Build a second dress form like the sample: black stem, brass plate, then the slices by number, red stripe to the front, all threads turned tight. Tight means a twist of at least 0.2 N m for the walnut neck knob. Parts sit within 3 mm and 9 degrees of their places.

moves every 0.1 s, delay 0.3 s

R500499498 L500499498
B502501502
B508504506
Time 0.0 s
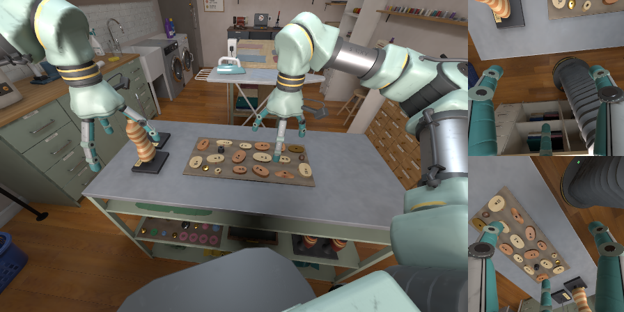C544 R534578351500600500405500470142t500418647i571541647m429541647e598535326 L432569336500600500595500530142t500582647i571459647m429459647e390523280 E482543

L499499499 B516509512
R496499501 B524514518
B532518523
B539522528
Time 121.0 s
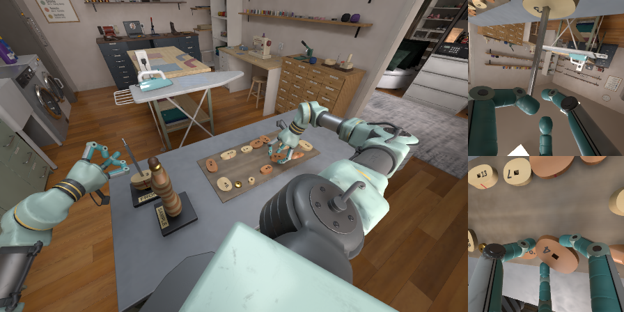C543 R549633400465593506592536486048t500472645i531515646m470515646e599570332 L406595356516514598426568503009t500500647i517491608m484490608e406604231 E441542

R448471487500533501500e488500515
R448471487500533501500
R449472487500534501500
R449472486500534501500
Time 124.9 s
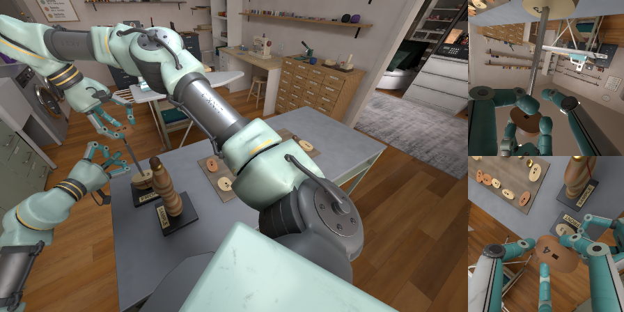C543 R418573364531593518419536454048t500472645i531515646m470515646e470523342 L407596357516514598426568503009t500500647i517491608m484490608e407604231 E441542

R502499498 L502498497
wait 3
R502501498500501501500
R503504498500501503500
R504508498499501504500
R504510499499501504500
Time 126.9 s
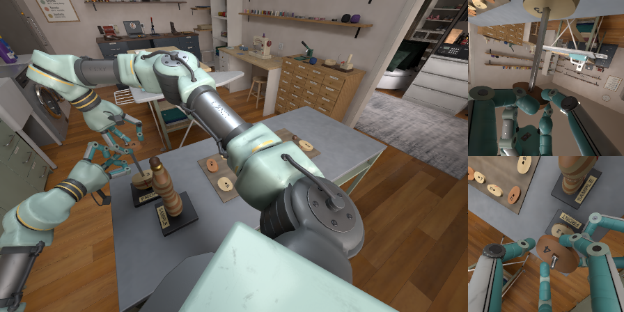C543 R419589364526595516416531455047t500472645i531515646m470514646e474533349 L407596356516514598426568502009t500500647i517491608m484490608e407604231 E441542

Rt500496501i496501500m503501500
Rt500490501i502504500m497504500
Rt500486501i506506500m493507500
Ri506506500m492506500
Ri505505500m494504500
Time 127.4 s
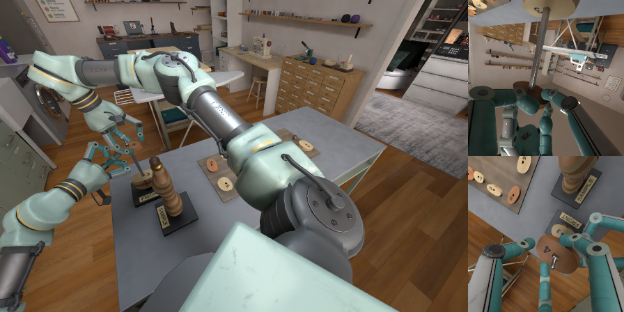C543 R419589364526595516416531455049t500470646i531515646m470515646e474533350 L407596357516514598426568503009t500500647i517491608m484490608e407604231 E441542

Ri502502500m498502500
hold
hold
hold
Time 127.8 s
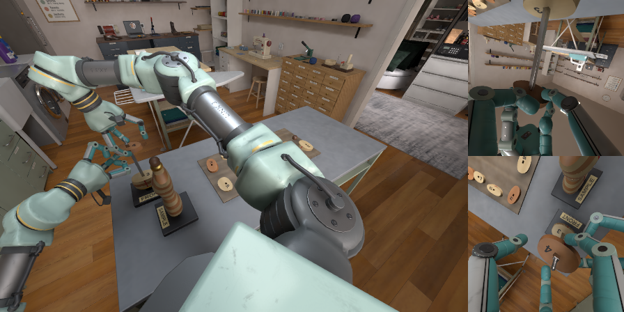C543 R419589364526595516416531455069t500458646i537521646m463521646e474533349 L407596356516514598426568503009t500500647i517491608m484490608e407604231 E441542

R501498498
R501494498 L501501498499499499500
R501489498 L502506498498498497500
R501479498 L503515498493494491500
R502472499 L503522498487490484500
R508469501 L503528499481487477500
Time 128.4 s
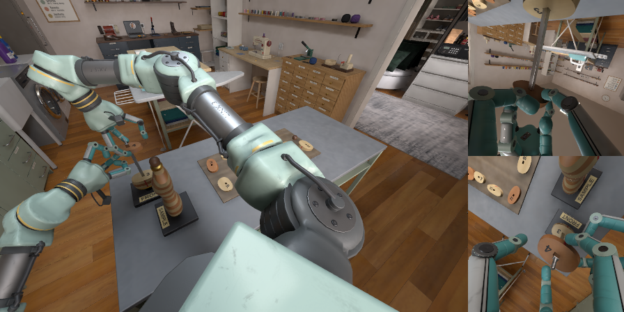C543 R419588364526595516416531455070t500458646i537522646m463522646e474533349 L407597356516515598427569501009t500500647i517491608m484490608e407604231 E441542

R517474505t500503500i497498500m503498500 L502530499478485474500
R531487511 L502532499476485472500
R542500517t500505499i493496499m506496499 L501532500475486471500
R552512522t500501500i499499500m501499500 L500532500476489472500
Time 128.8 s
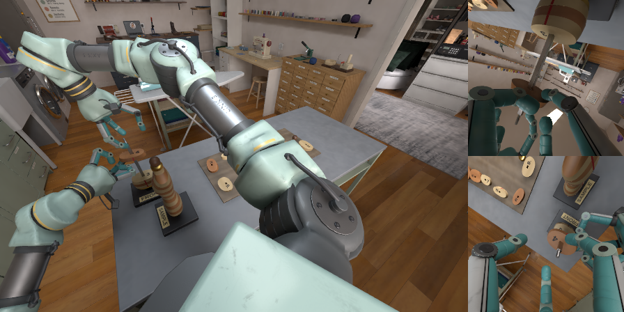C543 R420580364526595516416531455070t500458646i537522646m463522646e475528348 L408605357509528596442580482009t500500647i517491608m484490608e410607232 E441542

R557517524500501499500t500504499i495497499m505497499 L499530500478491475500
R559520525t500499501i501501501m499501501 L498524498483494481500
R559521524 L496517496489497488500
R559521524 L494510494495499495500
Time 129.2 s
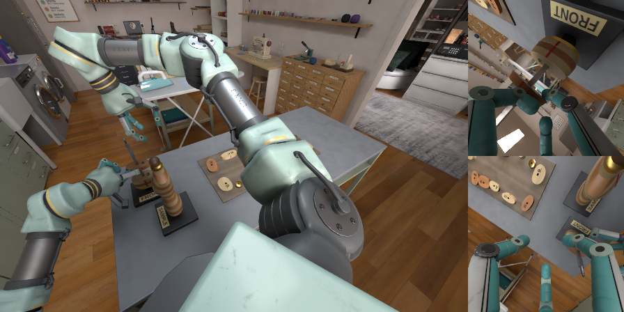C543 R434580371526595517416531455060t500461646i533519646m467519646e487526355 L408617357509552585476584451009t500500647i517491608m484490608e413605238 E441542

R560521524 L492507493498500499500
R560521524500500499500m499500500 L491504493
R560521525 L491504493
R559522525 L492503494
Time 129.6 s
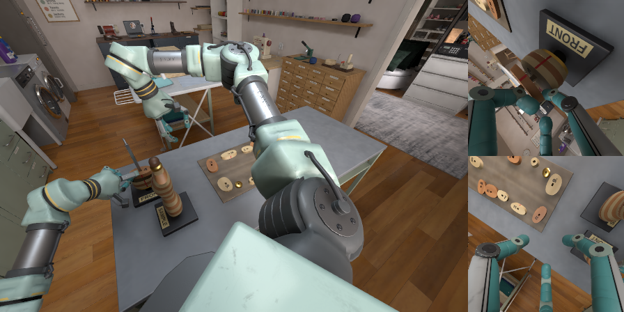C543 R457589381527595516416531455062t500461647i533519647m467520647e512533365 L406625355513561578490579440009t500500647i517491608m484490608e413601241 E441542

R559522525501501499500 L494501494
R559521525
R559521525 L499498497
R560521525500500499500 L500498498
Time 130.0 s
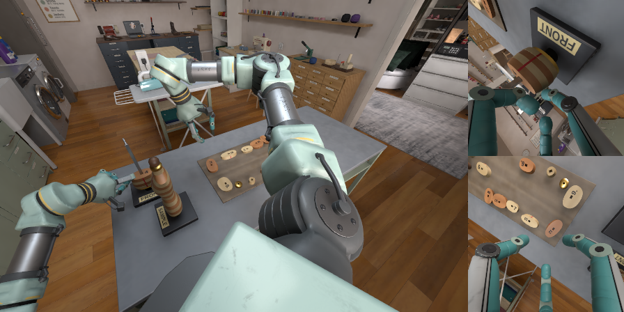C543 R475596389528595516416532455062t500461647i533519647m466519647e527537368 L403626354513562578490579439010t500500647i517491608m484490608e412601240 E441542

R560521525
R560521525500501499500
R559521525
R559521525501501499500
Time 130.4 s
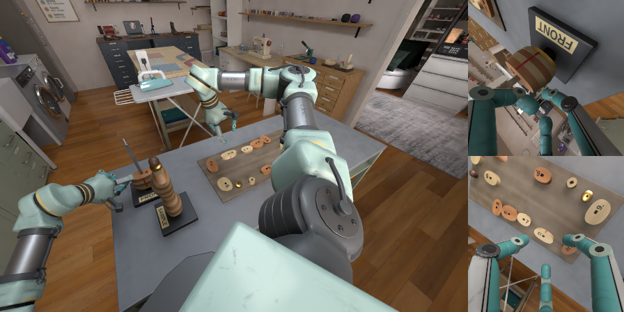C543 R498605399529594516416533456062t500461647i533519647m466519647e549546366 L402626353513561578490579439009t500500647i517491608m484490608e412601240 E441542

R559521525
R560521525501500499500
R560521524
R560521524500500499500
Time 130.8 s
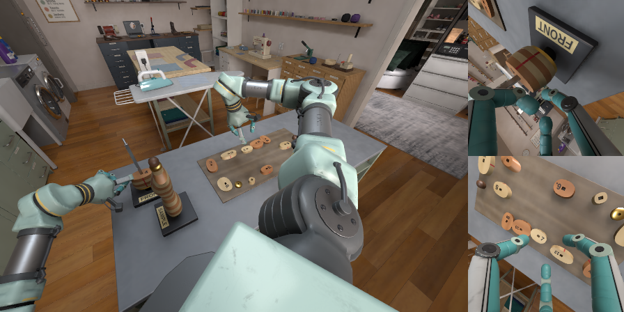C543 R519613409529594516416533457062t500461647i533519647m466519647e562553362 L402626353513561578490579439009t500500647i517491608m484490608e412601240 E441542

R559520525
R559520525501501499500
R559520525
R559521524
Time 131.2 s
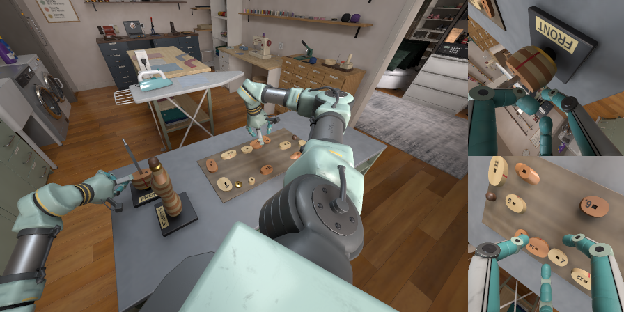C543 R537620417530594516416534457062t500461647i533519647m466519647e569557358 L402626353513561578490579439009t500500647i517491608m484490608e412601240 E441542

R559520524501500499500
R555519522
R548516520
R535511515
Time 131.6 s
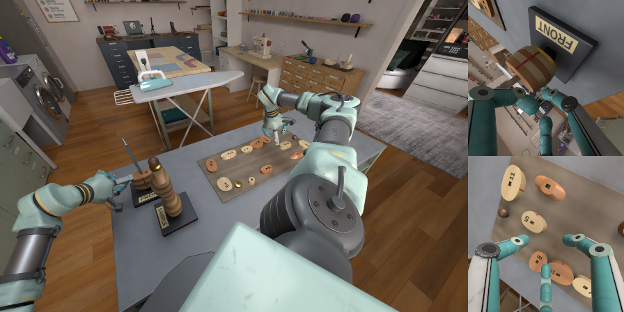C543 R558628426531594516416534458062t500461647i533519647m466519647e574559356 L402626353513561578490579439009t500500647i517491608m484490608e412601240 E441542

R524506509
R512501504
hold
hold
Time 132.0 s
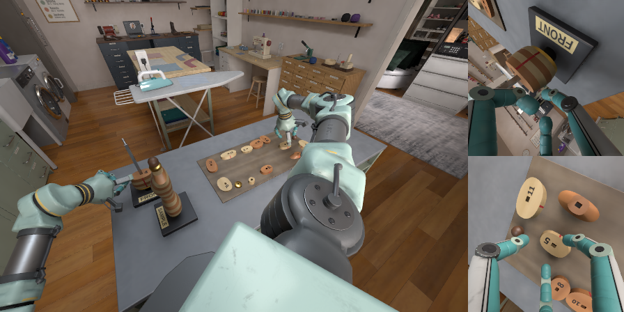C543 R573634433531594516417535458062t500461647i533519647m466519647e572559357 L401626353513561578490579439009t500500647i517491608m484490608e411601239 E441542

hold
hold
hold
hold
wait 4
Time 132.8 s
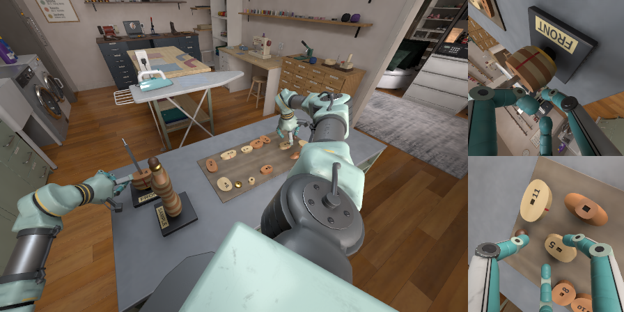C543 R575635434531593517417535458062t500461647i533519647m466519647e571559357 L401626353513561578490579439009t500500647i517491608m484490608e411601239 E441542

R499497496
L500498498
R499497496
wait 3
R500502498500501499500 L500494499
R500507499 L501488499
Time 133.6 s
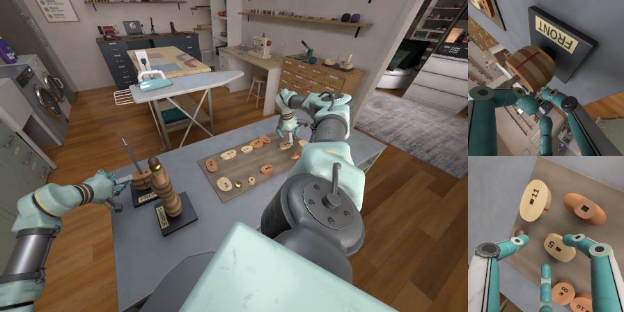C543 R575635434531593517417536458062t500461647i533519647m466519647e571559357 L401626353513561578490579439009t500500647i517491608m484490608e411601239 E441542

R499514499 L502479499503501504500
R499517499 L504472499507502508500
R499515498 L505469499513504515500e495505490
R500510498500500500500t500505500i496498500m504498500 L508468500517506520500
R500504497t500509500i494496500m507496500 L509470501520508523500
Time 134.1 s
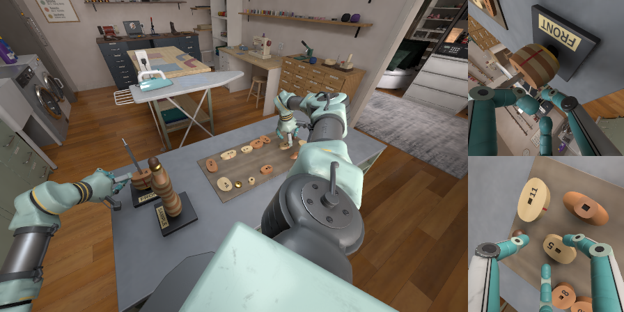C543 R575638434532593516417536458062t500461647i533519647m466519647e569559359 L401623353513561578489579440009t500500647i517491608m484490608e411600240 E441542

R500501497t500504499i495497499m505497499 L509470501521510524500
Rt500505499i492495498m507496498 L508471501521511524500
Rt500505499i492495498m507496498 L507470501521512524500
Rt500505499 L507472502521513523500
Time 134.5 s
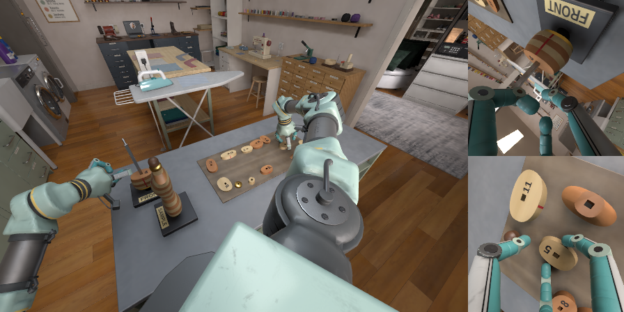C543 R575643435533593516417536458052t500467647i530517647m470517647e565559360 L404611354506546589465584459009t500500647i517491608m484490608e409604234 E441542

L506473502520513521500
L504478501515511517500
L502483500511508512500
L502490499
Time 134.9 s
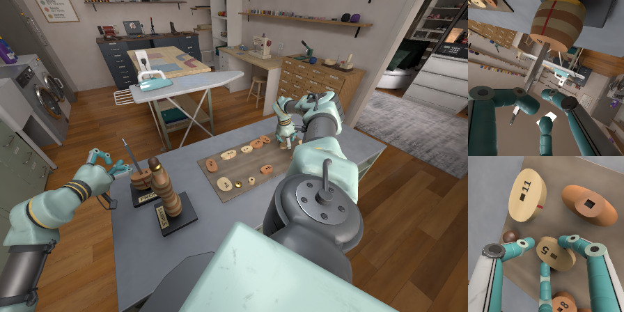C543 R575643435532593516417536458045t500471646i528513646m471514646e565559360 L406602356509527596440578483009t500500647i517491608m484490608e409606232 E441542

L502495499503502503500e497495502
hold
L501498498
hold
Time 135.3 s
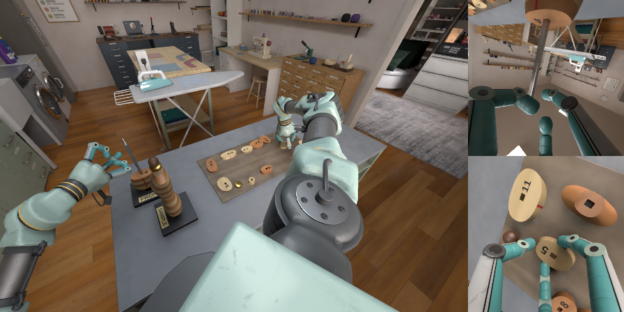C543 R575643435533593516417536458044t500472645i528513646m471514646e565559360 L407596357516514598427568502009t500500647i517491608m484490608e407605231 E441542

hold
R500496497
R500493497
R499487497
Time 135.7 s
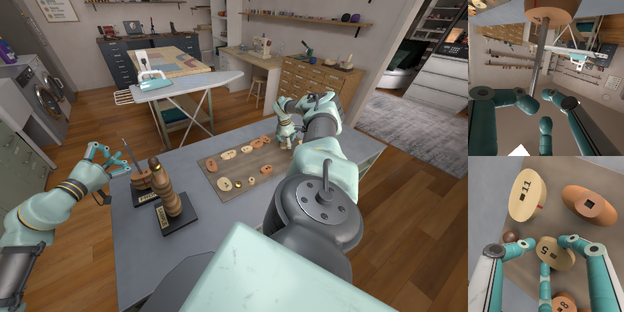C543 R575643435532593516417536458044t500472645i528513646m471514646e565559360 L407596357516514598426567503009t500500647i517491608m484490608e406604230 E441542

R495480495
R486473491
R476469486
R463468481
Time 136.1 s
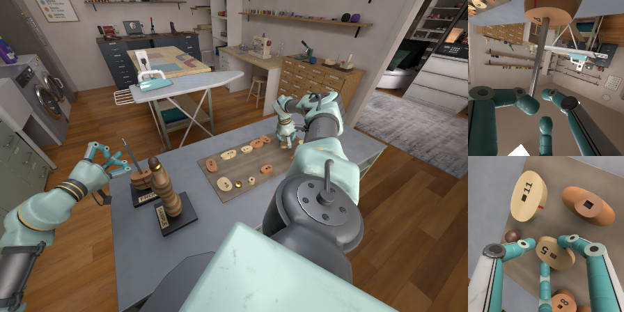C543 R575641434533593516417536458044t500472645i528513646m471514646e566559360 L407596357516514598426568503009t500500647i517491608m484490608e406604230 E441542

R453469476500499500500
R446470473
R442471472
R441472471
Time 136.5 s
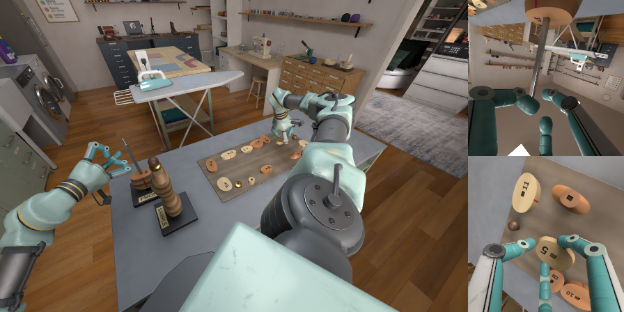C543 R565631430532593516417536458044t500472645i528513646m471514646e572559357 L407596357516514598426567503009t500500647i517491608m484490608e406604230 E441542

R441472471
R441472471499499500500
R441471471
R441471471
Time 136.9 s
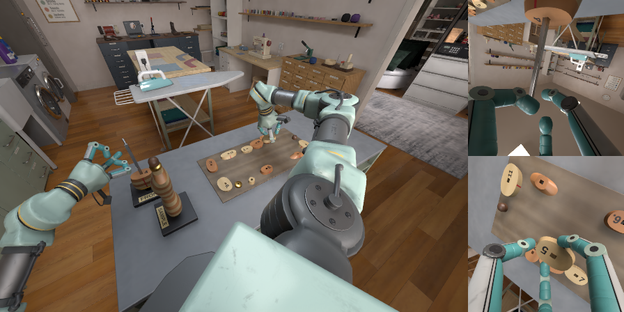C543 R543621420532593517417536458044t500472645i528513646m471514646e571557357 L407596357516514598426568503009t500500647i517491608m484490608e406604231 E441542

R441471471
R441472472
R441472472
R441472472500499500500
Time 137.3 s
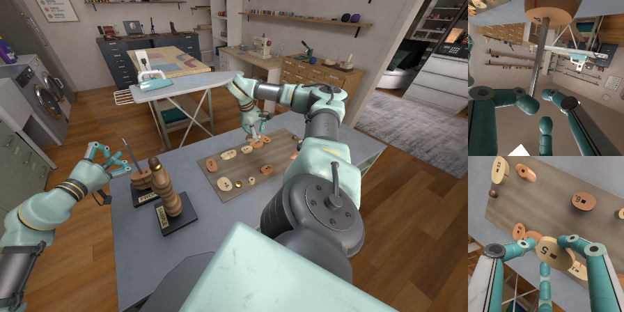C543 R522611410532593517418536457044t500472645i528513646m471514646e563554362 L407596357516514598426568503009t500500647i517491608m484490608e406604231 E441542

R441472471e453478511
R441472471e452472508
R442471471e449467505
R442471471e446468502
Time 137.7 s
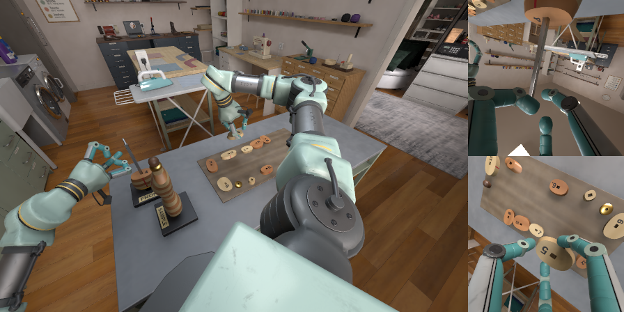C543 R504603402532593517418536456044t500472645i528513646m471514646e553551365 L407596357516514598426568503009t500500647i517491608m484490608e407604231 E441542

R442471471e445471499
R442471471500499500500
R442471471
R441472471
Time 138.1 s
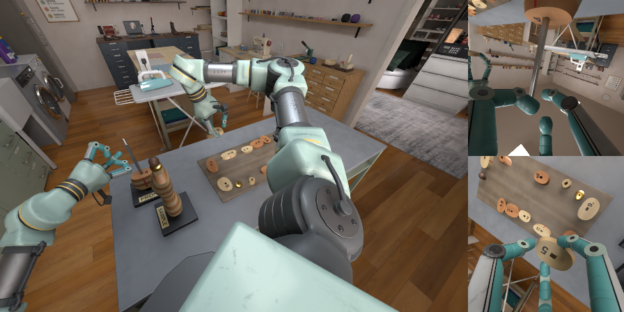C543 R483594393532593517418537456044t500472645i528513646m471514646e536540368 L408596357516514598426568503009t500500647i517491608m484490608e407604231 E441542

R441472471e440477484
R442473472500499501500e440477480
R442473472
R444477472
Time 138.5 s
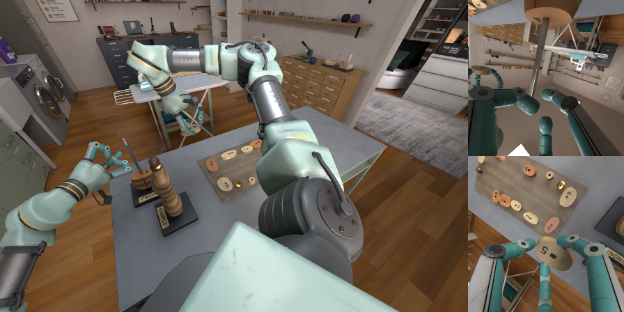C543 R463585383532593517419537455044t500472645i528513646m471514646e517532366 L408596357516514598426568503009t500500647i517491608m484490608e407604231 E441542

R445481472
R447488473
R448492474
R453495476
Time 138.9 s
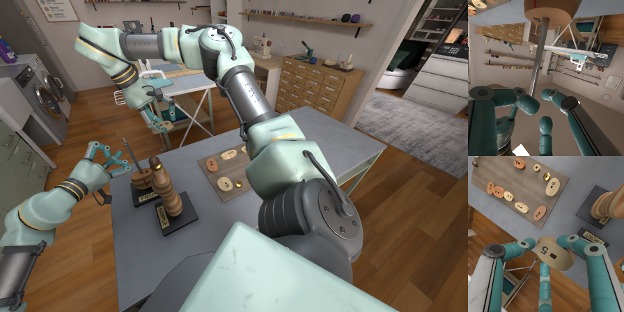C543 R442576374532593517419536455044t500472645i528513646m471514646e497523358 L408595357516514598426568503009t500500647i517491608m484490608e407604231 E441542

R459495479
R471496484
R481497489
R491497494
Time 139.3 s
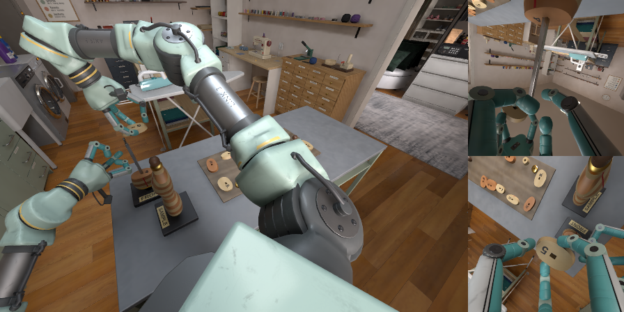C543 R425573366532593517419536455044t500472645i528513646m471514646e478522348 L408595357516514598426568503009t500500647i517491608m484490608e407604231 E441542

hold
hold
hold
R501499498
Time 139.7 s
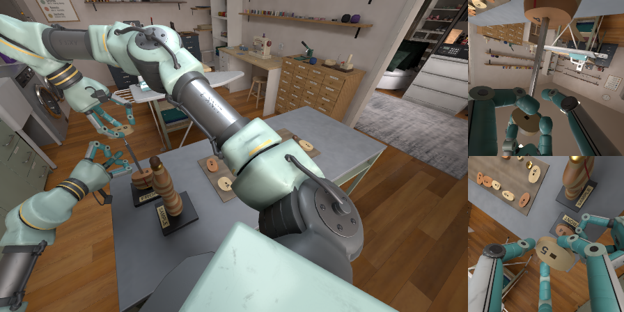C543 R418573363532593517419536454044t500472645i528513646m471514646e469522341 L408595357516514598426568503009t500500647i517491608m484490608e407604231 E441542

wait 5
R502499498
R503500499 L502498498
hold
hold
hold
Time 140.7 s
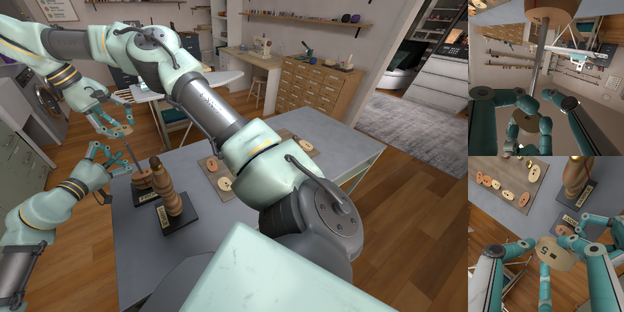C543 R417573363532593518419536454044t500472645i528513646m471514646e469522341 L408595357516514598426568503009t500500647i517491608m484490608e407604231 E441542

hold
hold
hold
hold
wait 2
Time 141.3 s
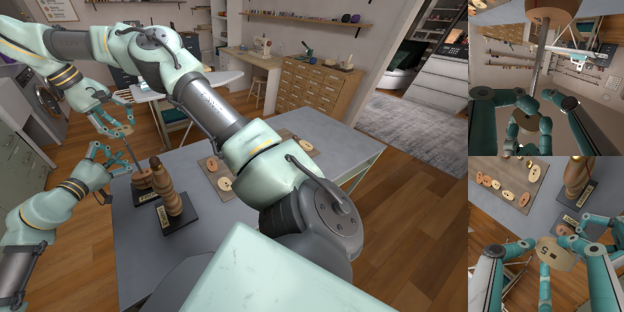C543 R418573363532593518419536454044t500472645i528513646m471514646e469523341 L408595357516514598426568503009t500500647i517491608m484490608e407604231 E441542

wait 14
R501501497500501501500
R502503497500501502500
R502507497500502503500
R503510497500502503500
R502514497
R502516497
R501519497
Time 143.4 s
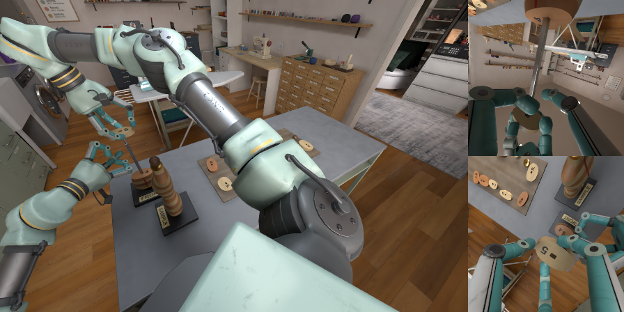C543 R418576363529594517417534456044t500472645i528513646m471514646e471524344 L408595357516514598426568503009t500500647i517491608m484490608e407604231 E441542

R501521498
R501520498
R501518498
R501513498
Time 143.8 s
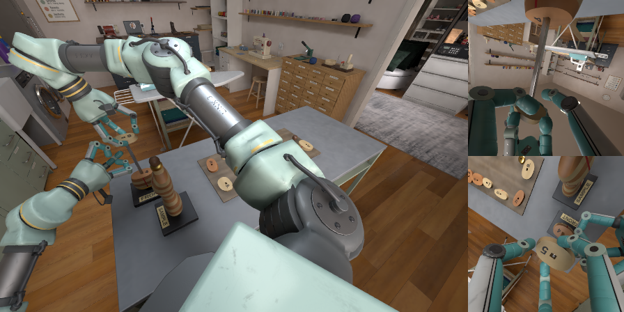C543 R418582363529594517416533457044t500472645i528513646m471514646e472528346 L408595357516514598426568503009t500500647i517491608m484490608e407604231 E441542

R501509498
hold
hold
hold
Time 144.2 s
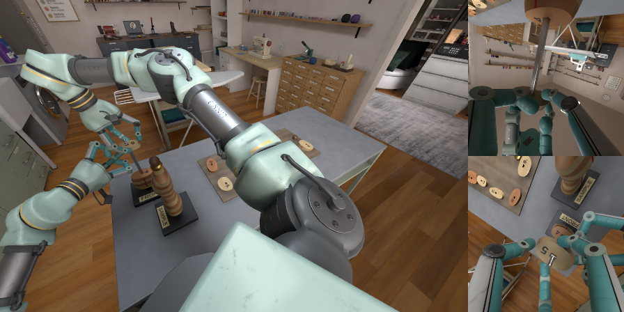C543 R418588363529594517416533456044t500472645i528513646m471514646e472532347 L408595357516514598426568503009t500500647i517491608m484490608e407604231 E441542

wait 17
Rt500497500i497501499m504500499
Rt500492501i503505500m498504500
Rt500489501i507507500m494506500
Rt500491501
Rm495503501
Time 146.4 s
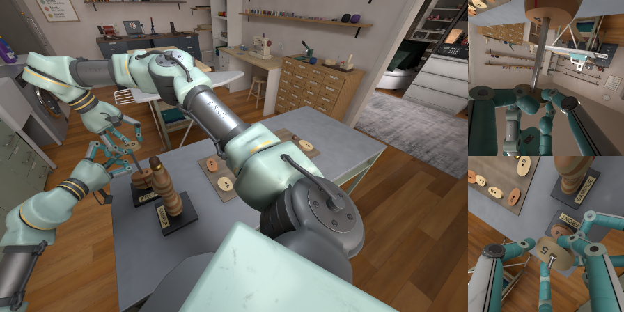C543 R418589363529594517416533456048t500469645i529514646m471515646e472532348 L408595357516514598426568503009t500500647i517491608m484490608e407604231 E441542

hold
hold
hold
hold
R501498498
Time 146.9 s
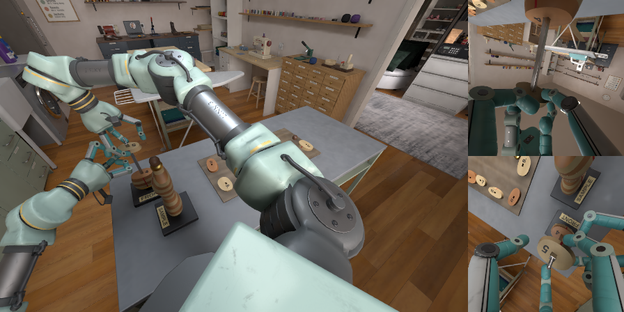C543 R418589363529594517416533456064t500460646i535520646m465520647e472532348 L408595357516514598426568503009t500500647i517491608m484490608e407604231 E441542

R501494498 L502501498499500499500
R501489498 L502506498497498497500
R501480498 L503514498492494490500
R503473498 L503520498487490484500
R508470499 L503524498482487477500
R516474501t500502500i497499500m503498499 L501526499478485474500
R529487504t500503500i496498500m505497499 L501526499476485472500
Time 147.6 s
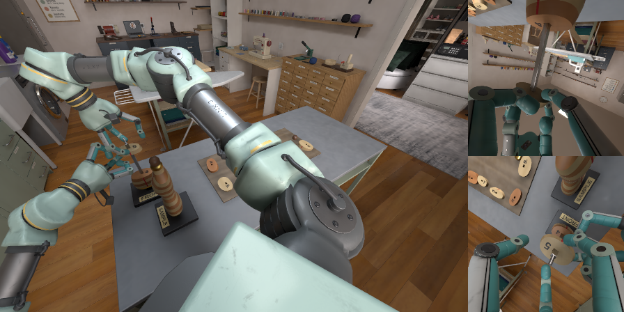C543 R418585363529594517416533457064t500460646i535520646m465520647e472529346 L409599357514518597431572496009t500500647i517491608m484490608e409606232 E441542

R540502507500499500500t500502500i498499500m503499499 L501527500475487471500
R551515510t500503500i497498500m504498500 L500527500476489472500
R556523511t500500501i500500501m500500501 L500526500478492474500
R559526511500499499500 L499521498483494481500
